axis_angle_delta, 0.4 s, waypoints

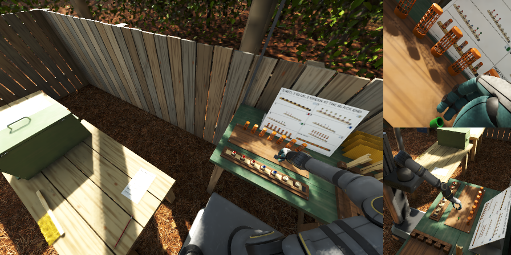R 567 -73 26, 3 0 -100, 100 0 3, 20, tips 12 23 104, 20 55 105, 5 55 105. Base. Camera 5 198 725, 54 33 -77, 52 -86 0

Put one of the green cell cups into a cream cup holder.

position: 0.0 0.0 0.0; gripper: 0.7; thumb: 0.1 0.7 0.0; index: 0.0 -0.5 0.0; middle: 0.0 -0.7 0.0
base: 0.0 0.0 0.0
